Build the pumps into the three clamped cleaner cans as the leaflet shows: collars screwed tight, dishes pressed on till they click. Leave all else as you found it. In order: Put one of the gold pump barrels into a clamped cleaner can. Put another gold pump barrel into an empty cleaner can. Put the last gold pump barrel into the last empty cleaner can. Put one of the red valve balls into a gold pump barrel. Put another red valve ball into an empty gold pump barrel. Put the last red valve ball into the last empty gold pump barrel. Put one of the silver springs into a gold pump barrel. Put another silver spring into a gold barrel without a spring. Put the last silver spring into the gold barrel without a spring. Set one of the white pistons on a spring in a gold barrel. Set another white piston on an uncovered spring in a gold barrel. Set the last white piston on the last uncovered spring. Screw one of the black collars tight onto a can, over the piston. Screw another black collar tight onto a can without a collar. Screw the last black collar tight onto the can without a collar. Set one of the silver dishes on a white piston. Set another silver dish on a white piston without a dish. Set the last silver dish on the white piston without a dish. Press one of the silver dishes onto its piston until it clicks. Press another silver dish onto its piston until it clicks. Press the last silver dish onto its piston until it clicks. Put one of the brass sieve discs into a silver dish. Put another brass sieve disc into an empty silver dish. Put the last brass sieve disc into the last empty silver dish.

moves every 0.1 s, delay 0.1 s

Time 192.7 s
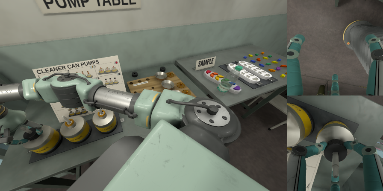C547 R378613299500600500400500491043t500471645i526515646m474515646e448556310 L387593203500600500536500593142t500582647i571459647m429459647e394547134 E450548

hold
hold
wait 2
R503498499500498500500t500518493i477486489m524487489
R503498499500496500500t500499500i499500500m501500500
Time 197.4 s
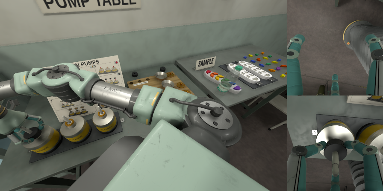C547 R377613299500600500598500481046t500469647i528516646m474516646e448549310 L387593203500600500536500593142t500582647i571459647m429459647e394547135 E450548

R503499500500572500500
R503499500500573500500
R503499500500573500500
R504499500500573500500
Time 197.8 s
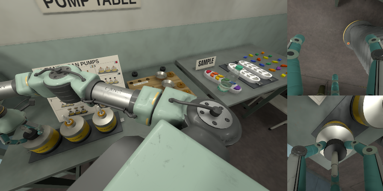C547 R377612299500600500553500415046t500469647i527516646m473515647e448550310 L387592203500600500536500593142t500582647i571459647m429459647e394547135 E450548

R504499500500572500500
R503499500500572500500
R503499499500569500500e498508493
R503499499500550500500t500505499i496500499m503494498
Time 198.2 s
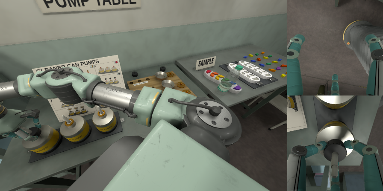C547 R377613299500600500474500404047t500469647i528514646m474517647e448552310 L387592203500600500536500593142t500582647i571459647m429459647e394547135 E450548

R503499499500528500500
Ri495502499
hold
R503498499
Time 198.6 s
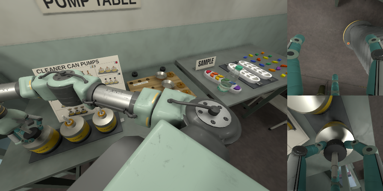C547 R377613299500600500443500418046t500469647i528515646m473516646e448553310 L387593203500600500536500593142t500582647i571459647m429459647e394547135 E450548

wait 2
Rt500513495i486493495m514488494
R503498499499503500500t500525489i472485486m528480484
R503498499499516500500t500536480i461478473m540474470
R503498499500530500500t500536480i461478472m540474469
R503498499500538500500i460479472
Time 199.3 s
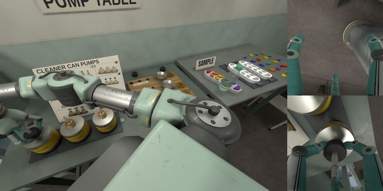C547 R377613299500600500440500420043t500471646i526514646m475516646e448554310 L387593203500600500536500593142t500582647i571459647m429459647e394547134 E450548

R504498499500540501500m537472471
R504498498500536501500t500535481i456483472m534470472
R505498497500531500500i454486472m531467472
R505497496499527500500i452488471m528464471
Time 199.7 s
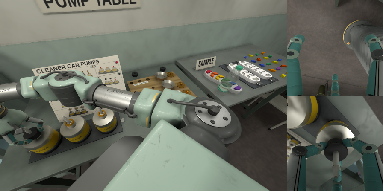C547 R377613299500600500413500450043t500471646i531509645m482521645e448554310 L387593203500600500536500593142t500582647i571459647m429459647e394547134 E450548

R504497496499524500500i451491471m527462471
R504497496499523500500i450492472m526460471
R503497498500521501500t501535480i452495473m526458470
R502497500500516501500i454498474m526456469
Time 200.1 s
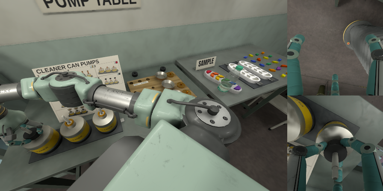C547 R378613298501600500403500474042t500471646i528504644m482524645e448555310 L387593203500600500536500593142t500582647i571459647m429459647e394547134 E450548

Rt501535480i455501475m526453469
Rt501535481i454503476m524451469
Rt501535481i454505476m523449468
Rt501535481i453507476m523449468
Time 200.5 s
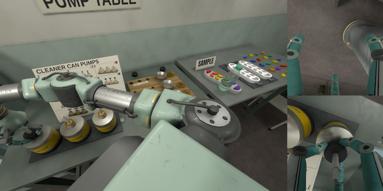C547 R378613298500600500401500485042t500473645i528503644m484527644e448556310 L387593203500600500536500593142t500582647i571459647m429459647e394547134 E450548

Rt501534481i453508475
Rt501518493i469499487m521467482
Rt500499500i499500500m501500500
Rt500499500i501501500m499501500
R502497500t500498500i502503500m497502500
Rt500498499i502504500m496501500
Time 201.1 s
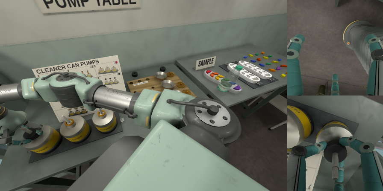C547 R378613298500600500401500486046t500470646i530502645m484528645e448555310 L387593203500600500536500593142t500582647i571459647m429459647e394547135 E450548

Rt500493500i506508501m490502501
Rt500489500i506514501m487497501
Rt500492501i504513502m488496502
Rt500496501i501510501m491494501
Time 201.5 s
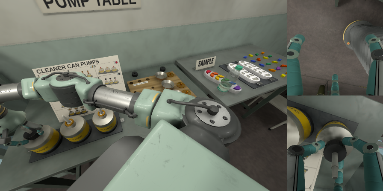C547 R377613298500600500401500488058t500463646i535510645m475529645e448555310 L387593203500600500536500593142t500582647i571459647m429459647e394547135 E450548

Rm494494501
R503494500
R503484500i500501500
R503471500
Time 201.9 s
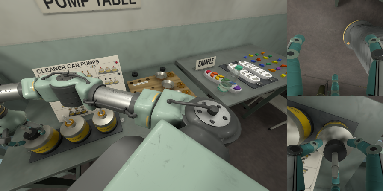C547 R377613299500600500401500488065t500459647i535519646m466521647e448555310 L387593203500600500536500593142t500582647i571459647m429459647e394547135 E450548

R503459500
R503451500
R503448500i500501500
R503452499
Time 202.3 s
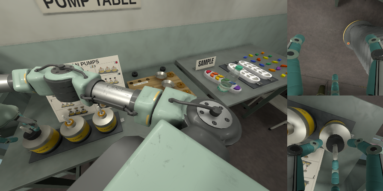C547 R378602299500600500401500488065t500459647i535520646m465521647e448548310 L387593203500600500536500593142t500582647i571459647m429459647e394547135 E450548

R503460499
R503472499
R503484500
hold
